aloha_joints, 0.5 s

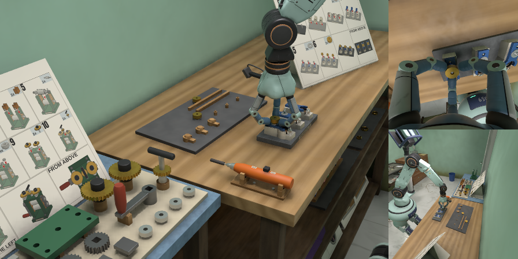R joints -19 19 116 -17 37 163, 391 110 48, 3 -12 -99, -66 -75 7, 26, tips 0 -22 131, 18 9 132, -19 8 132. Torso joints 225. Base. Camera -14 1125 584, 48 -75 -46, -85 -53 -2
[-0.330, 0.339, 2.029, -0.292, 0.645, 2.853, 0.18, 0.000, -0.022, 0.131, 0.018, 0.009, 0.132, -0.019, 0.008, 0.132, 0.225, 0.000, 0.000, 0.000]

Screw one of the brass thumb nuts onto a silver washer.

[-0.331, 0.336, 2.035, -0.296, 0.637, 1.800, 0.18, 0.000, -0.022, 0.131, 0.017, 0.009, 0.132, -0.019, 0.008, 0.132, 0.225, 0.000, 0.000, 0.000]
